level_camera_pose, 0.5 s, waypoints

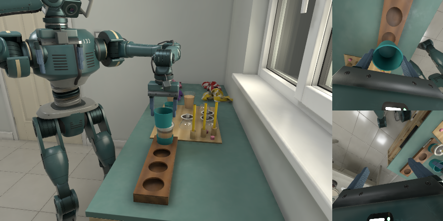R -339 139 746, 0 100 0, 76 0 65, 110. L -6 321 808, 0 100 1, -99 0 11, 73. Base. Camera 530, 1 36 93, 100 -1 0
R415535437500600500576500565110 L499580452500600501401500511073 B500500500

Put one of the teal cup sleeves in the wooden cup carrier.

L498604451499600500401499512058
